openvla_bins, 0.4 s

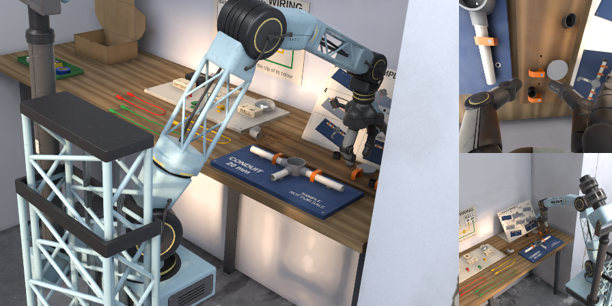R 370 5 1911, 3 86 51, 69 -39 61, 49, tips 0 -37 175, 30 125 157, 0 35 178, -30 125 157. Base. Camera 896, 5 -90 -43

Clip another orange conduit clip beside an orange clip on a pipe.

145 137 126 118 124 136 83 128 128 128 128 128 128 128 128 128 128 128 128 128 128 128
